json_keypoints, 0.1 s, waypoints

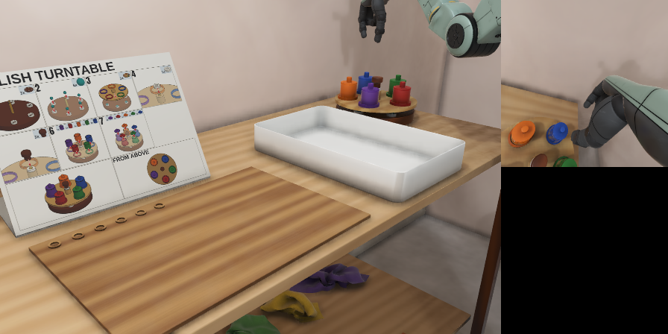R 743 -314 1046, 3 -1 -100, 90 -43 4, 38, tips 19 17 149, 20 95 150, 7 52 89, -13 48 80. Base. Camera -123 1044 1245, 67 -64 -38, -69 -72 -1
{"arm": {"points": [739.0, -311.9, 1166.1, 716.6, -301.2, 1045.2, 769.1, -326.0, 1047.2], "thumb": [19.4, 16.7, 148.8], "index": [19.6, 95.3, 149.6], "middle": [7.5, 52.4, 89.4], "ring": [-13.4, 48.5, 79.6]}, "base": [0.0, 0.0, 0.000]}

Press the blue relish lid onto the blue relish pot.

{"done": true}
